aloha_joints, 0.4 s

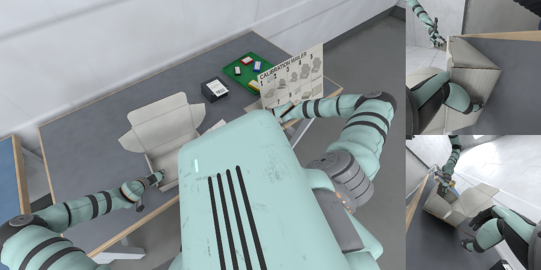R joints 39 85 -74 97 5 44 35, 425 -305 110, 28 48 -83, 41 72 56, 30, tips 13 18 104, 18 60 105, 3 61 105. L joints 76 55 -114 106 -24 -20 71, 450 132 25, 53 -1 -85, -2 100 -3, 14, tips 13 -26 105, 17 -52 105, 3 -53 105. Torso joints 281. Base. Camera 57 69 842, 49 -23 -84, -49 -87 -5
[1.330, 0.967, -1.997, 1.857, -0.417, -0.344, 1.247, 0.17, 0.013, -0.026, 0.105, 0.017, -0.052, 0.105, 0.003, -0.053, 0.105, 0.681, 1.487, -1.287, 1.696, 0.088, 0.760, 0.616, 0.37, 0.013, 0.018, 0.104, 0.018, 0.060, 0.105, 0.003, 0.061, 0.105, 0.281, 0.000, 0.000, 0.000]

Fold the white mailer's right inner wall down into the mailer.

[1.299, 0.970, -1.975, 1.847, -0.448, -0.348, 1.247, 0.15, 0.013, -0.027, 0.104, 0.017, -0.051, 0.105, 0.003, -0.052, 0.105, 0.634, 1.406, -1.286, 1.593, 0.073, 0.819, 0.550, 0.37, 0.013, 0.018, 0.104, 0.018, 0.061, 0.105, 0.003, 0.061, 0.105, 0.280, 0.000, 0.000, 0.000]
